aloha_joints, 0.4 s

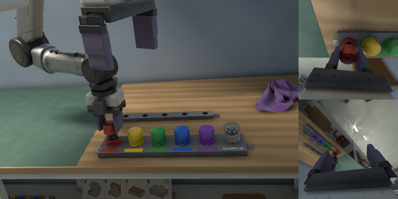R joints 79 11 -83 101 80 -97 89, 446 49 383, 0 0 -100, 0 -100 0, 94. L joints -39 6 1 130 6 -91 111, 155 261 80, 0 0 -100, 95 31 0, 43. Torso joints 550. Base. Camera 752 -289 500, -57 71 -41, 80 58 -11
[-0.683, 0.110, 0.021, 2.267, 0.102, -1.585, 1.936, 0.46, 1.376, 0.186, -1.440, 1.756, 1.399, -1.697, 1.546, 1.00, 0.550, 0.000, 0.000, 0.000]

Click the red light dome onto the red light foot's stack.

[-0.678, 0.109, 0.022, 2.219, 0.102, -1.543, 1.928, 0.36, 1.376, 0.186, -1.440, 1.756, 1.399, -1.697, 1.546, 1.00, 0.550, 0.000, 0.000, 0.000]
